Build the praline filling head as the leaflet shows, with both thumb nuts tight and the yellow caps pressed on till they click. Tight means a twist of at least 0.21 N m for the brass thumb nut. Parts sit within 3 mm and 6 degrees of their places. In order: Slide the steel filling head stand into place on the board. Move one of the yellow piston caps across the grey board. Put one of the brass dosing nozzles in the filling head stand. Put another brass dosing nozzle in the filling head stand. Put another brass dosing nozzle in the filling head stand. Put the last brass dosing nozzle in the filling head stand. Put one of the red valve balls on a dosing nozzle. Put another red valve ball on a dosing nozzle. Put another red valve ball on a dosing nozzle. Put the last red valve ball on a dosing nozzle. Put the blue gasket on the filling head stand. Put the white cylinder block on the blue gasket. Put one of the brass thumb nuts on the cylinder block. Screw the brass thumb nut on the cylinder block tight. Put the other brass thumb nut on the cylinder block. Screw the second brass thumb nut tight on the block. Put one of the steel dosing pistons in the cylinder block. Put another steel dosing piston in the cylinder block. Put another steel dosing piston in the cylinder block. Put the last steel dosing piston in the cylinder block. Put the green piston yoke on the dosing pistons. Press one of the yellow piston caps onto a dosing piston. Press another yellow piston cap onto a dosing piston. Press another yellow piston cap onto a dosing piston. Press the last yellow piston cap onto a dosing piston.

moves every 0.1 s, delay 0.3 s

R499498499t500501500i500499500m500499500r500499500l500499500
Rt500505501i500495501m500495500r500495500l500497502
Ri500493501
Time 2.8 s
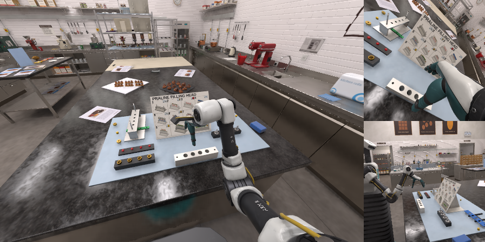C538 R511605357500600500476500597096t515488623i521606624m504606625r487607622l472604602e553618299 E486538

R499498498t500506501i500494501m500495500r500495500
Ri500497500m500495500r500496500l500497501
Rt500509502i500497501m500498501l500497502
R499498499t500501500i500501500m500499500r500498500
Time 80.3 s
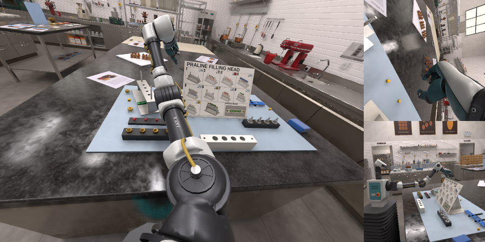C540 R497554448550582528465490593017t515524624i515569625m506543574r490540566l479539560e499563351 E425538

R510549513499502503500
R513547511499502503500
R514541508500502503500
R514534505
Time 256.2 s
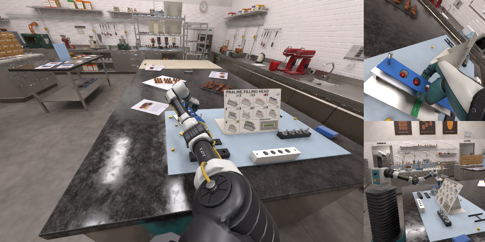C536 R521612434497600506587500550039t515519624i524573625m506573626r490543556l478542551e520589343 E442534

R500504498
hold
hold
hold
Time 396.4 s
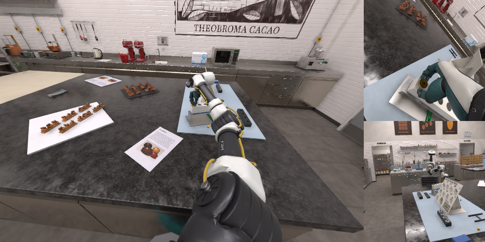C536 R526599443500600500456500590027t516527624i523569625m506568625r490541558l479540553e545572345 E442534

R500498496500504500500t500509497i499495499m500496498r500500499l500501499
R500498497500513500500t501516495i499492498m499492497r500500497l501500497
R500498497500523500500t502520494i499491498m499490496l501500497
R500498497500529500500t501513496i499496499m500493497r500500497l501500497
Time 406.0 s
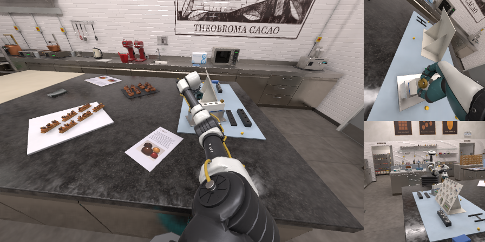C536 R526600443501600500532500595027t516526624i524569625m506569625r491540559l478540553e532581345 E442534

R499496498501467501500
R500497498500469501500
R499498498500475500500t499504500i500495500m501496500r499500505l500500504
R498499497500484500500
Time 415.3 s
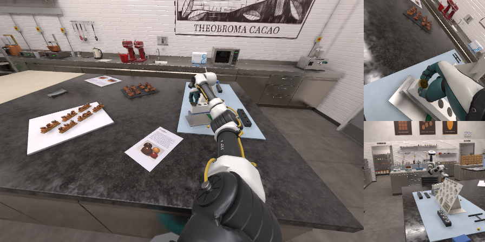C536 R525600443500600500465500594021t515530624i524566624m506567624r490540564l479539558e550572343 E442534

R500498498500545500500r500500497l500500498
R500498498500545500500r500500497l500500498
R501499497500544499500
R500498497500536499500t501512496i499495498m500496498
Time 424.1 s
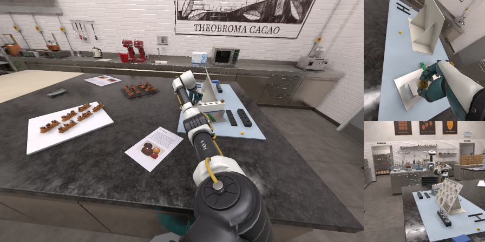C536 R525600442499600500565500576022t516529624i525565625m506567626r491540559l479539553e521579346 E442534

R499498498500452500500
R499497498501455501500
R498496497501461501500i499499499
R500496497501467501500
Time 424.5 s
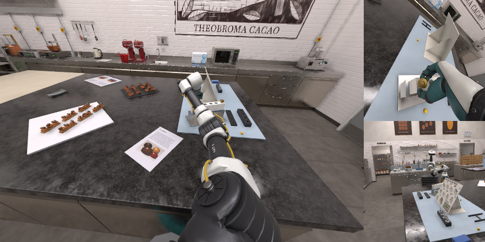C536 R526600443500600500523500597028t516526624i525568626m506569625r490540560l479539554e539580344 E442534

R499497498501469501500
R499498498501475500500t499504500i500501500m500501500r500500507l500500506
R498499497500484500500
hold
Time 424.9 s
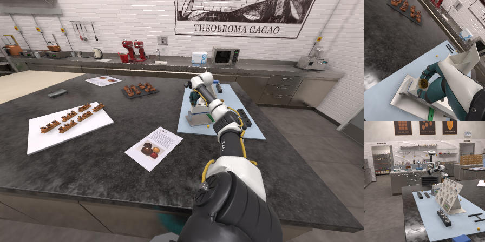C536 R526600443500600500465500594028t516525624i524568625m506569625r490540560l479539554e548572344 E442534

R500498496500501500500t500501500m500499500r500501501l500500501
R501498497501510500500t501508498i499496500m500496499r500501498l500500498
R501498497501521500500t501515496i499493499m500492498r500500497l501500497
R500498496500528500500t502519494i499491498m500491497r500500497
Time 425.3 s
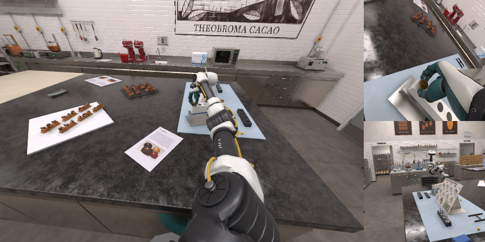C536 R525600443500600500448500585027t515528624i524568625m506570625r490540566l479539560e543572345 E442534

R499498497500530500500t502518494r500500497l501501497
R500498497500534500500t502519494i499490497m500491497r499500497
R500499498500540500500r499500497l500500498
R500499498500545500500r500500497l500500498
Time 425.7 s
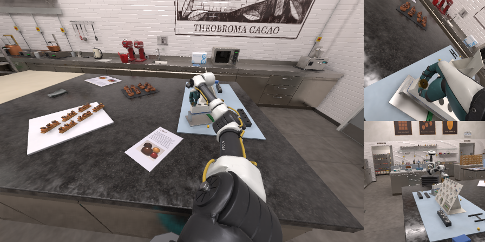C536 R525600443500600500474500597021t515531623i524566625m506566624r491540563l479539557e549573343 E442534

R500498497500545500500l500500498
R500498497500544500500i498492498r500501497l500501498
R500498497500539499500
R500498496500523499500
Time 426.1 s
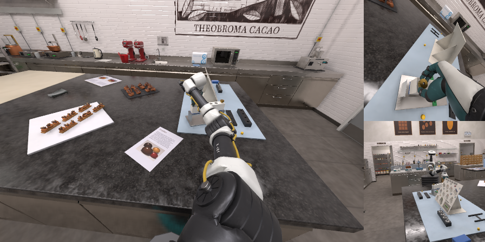C536 R526600443499600500529500596020t515530624i524565625m507565624r490540559l479540554e534581345 E442534

R500498496r500501499l500501499
hold
hold
R501498497500499500500t502512496i499494498m500495498
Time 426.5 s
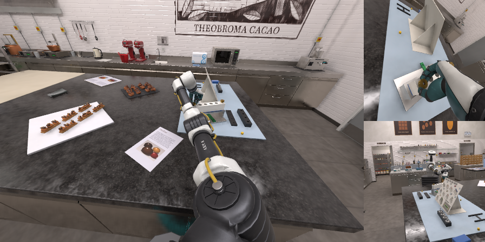C536 R526600443499600501566500575020t515531624i524566625m506566624r490541557l478541552e519577347 E442534

R501498497500495500500t500503500i500498500m500499500
R502498497500481500500t500498500i500501500m500501500
R502498497500465500500t499497500i500503500m500503500
R502498498500455500500
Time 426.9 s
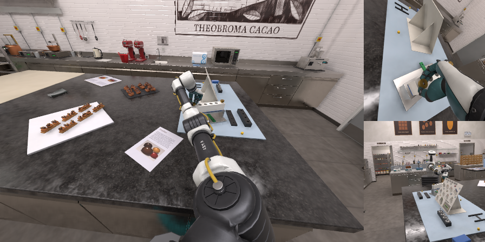C536 R526600443500600501566500575021t516530624i524566625m506566624r490542557l478541551e519578347 E442534

R500498497500453500500m500501500
R499497497500454501500i500499500m500499500
R498496497500459501500t500498500i499500500m500499500r500500503l501498503
R499496498501465501500i499500500
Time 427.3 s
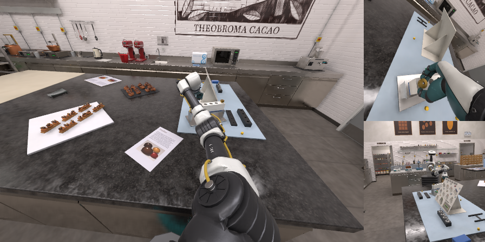C536 R526600443501600500524500597027t515527624i524569625m506569625r490542557l478541551e542579344 E442534

R499498498501469501500r500500503
R500498498500471501500t500504500i500496500m500501500r500499507l500499506
R499499497500479501500t500504500
R498499496500489500500i501496500l500500504
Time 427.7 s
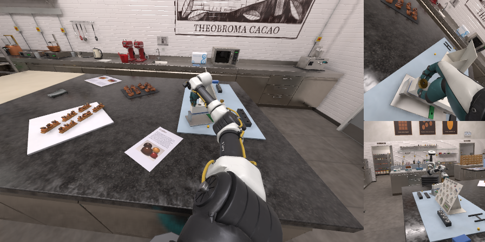C536 R525600443501600500470500596028t515526624i523569625m506568625r490542559l479540554e549572343 E442534

R500499496500498499500t500499500i500495500
R500498497500504500500t500501500i500499500
R501498497500514500500t501507499i499497499m500497500r500500499l500500499
R501498496501524500500t501510498i499497499m500496499r500500497l501500497
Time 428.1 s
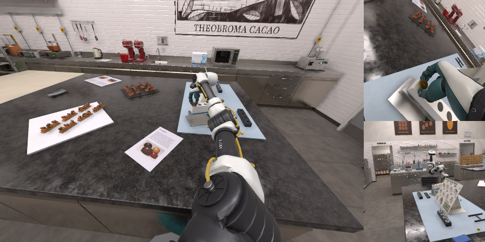C536 R525600443500600500448500585024t515528624i524565625m506569625r490540566l479539560e543572345 E442534

R500498496501529500500
R500498497500531500500t501510497i499494498m500496499r500500497l501501497
R500499498500536501500t502511497i499492498m499495499r500500497l501500497
R501499498500542500500t502513496i499491497m499494498l500500498
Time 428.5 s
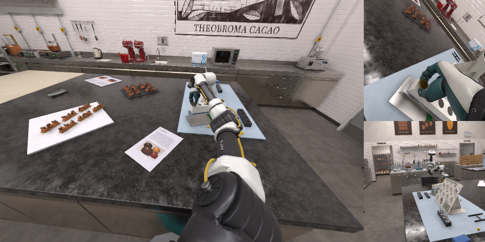C536 R525600443500600500468500595022t514529624i524565625m507567625r490541564l479539558e551572343 E442534

R501498497500545500500t502514496i499491497r499500497l500500498
R500498497500545500500t501517495i498490497m500495498l500500498
R501498497500543499500t501518494m500494498r500500498
R500498496500531499500t501509498i499495499m500497499r500500499
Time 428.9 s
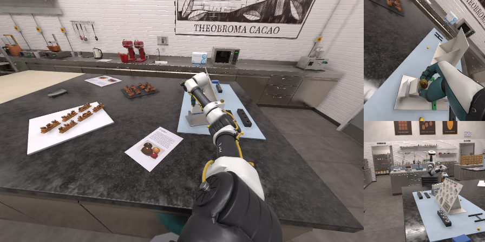C536 R526600443499600500520500598020t515530624i524564625m506566624r491540561l479539555e537580345 E442534

Rt501500500i500501500m500501500r500500501l500500501
R503498496500491499500t501497500i500502500m500502500
R503498497500471499500t501496500i500502500m500502500
R503498497500458499500
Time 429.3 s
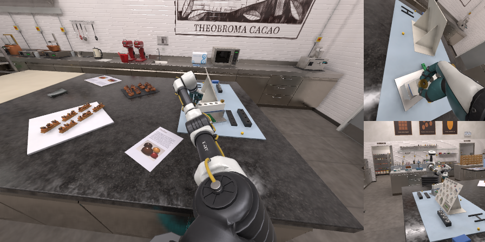C536 R526600443499600500563500577020t514531624i524564625m506566624r490540559l479539553e521578346 E442534

R501498497500453500500t500499500m500499500
R500497497500452500500
R498496497501455501500
R498496497501461501500i500500499
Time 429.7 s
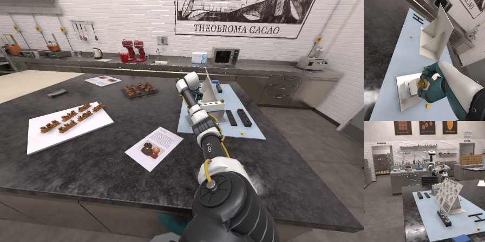C536 R526600443500600500531500595027t515526624i524568626m506569625r490540560l478539554e539580344 E442534

R499497498501467501500
R499498498500470501500i500499499
R499498497500476500500t500504501i499496501m501501501r500500506l500500506
R498498497501484500500i499497501
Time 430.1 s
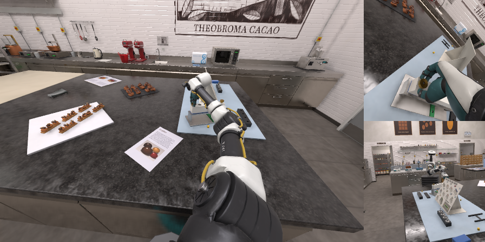C536 R525600443500600500475500597026t515527624i525568625m506568625r490540560l478539554e550572343 E442534

R500499497501494500500t500504500i499496500
R500499496500501500500t500500499i500494500m500501500
R501498497500510500500t500506498i500497499m500498499l501500500
R501498497500520500500t501514497i499494498m499494498r500500498l501500498
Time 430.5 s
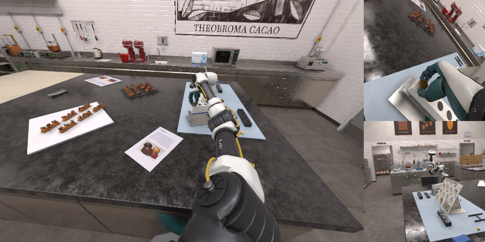C536 R525600443500600500448500585024t515528625i524565626m507569626r490540565l478539559e544572345 E442534

R501499496500527500500t502518495i498493497m499492497r500500497
R500498496501530500500t502518495i498492498r500500497l501500497
R501498497500535500500t502517495i498490497m500493498r500500497
R501499498500541500500t502515496i499491497m500494498r500500497l501500497
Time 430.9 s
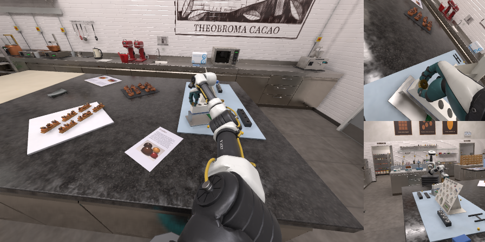C536 R525600443500600500464500593021t515530624i524564625m506567625r490540565l479539559e550572343 E442534

R501499498500545500500t502516495i498489497m500493498r500500497
R501498498500545500500i498490497m500494498r500500497l500500498
R501498497500544500500t502518494i498490497m500493498r500501497l500500498
R501498497500538499500t502521493i498488496m500492497l500500498
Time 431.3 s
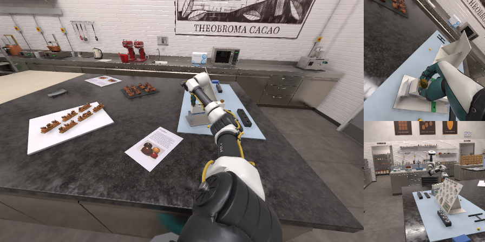C536 R525600443499600500514500599020t515531624i524564625m506566625r490540561l479539555e540580344 E442534

R501498496500523498500t501519494i498489497m500493498l500501498
Rr499501499
R502498496500501499500t502518494r499501499l500501499
Rt503520493i498488496m500491497l500501499
